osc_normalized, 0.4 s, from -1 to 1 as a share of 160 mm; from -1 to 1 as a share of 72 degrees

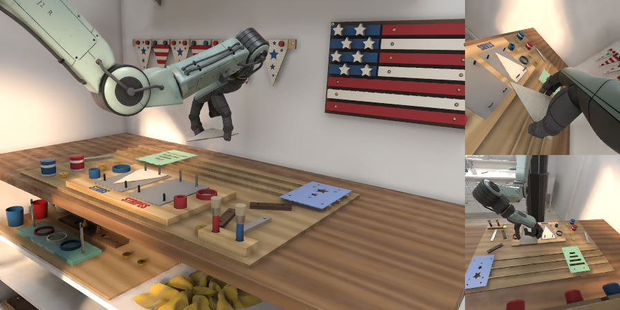R 627 204 160, 11 8 -99, -43 90 2, 80, tips 19 6 148, 31 101 150, 8 108 150, -13 49 73. Base. Camera 159 -825 380, 45 86 -24, 89 -45 2

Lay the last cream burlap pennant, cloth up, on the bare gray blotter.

[-0.410, -0.170, -0.262, 0.005, -0.016, 0.010, -0.13, 0.000, 0.000, 0.000, 0.000, 0.000, 0.000, 0.000, 0.000, 0.000, 0.000, 0.000, 0.000, 0.000, 0.000, 0.000]
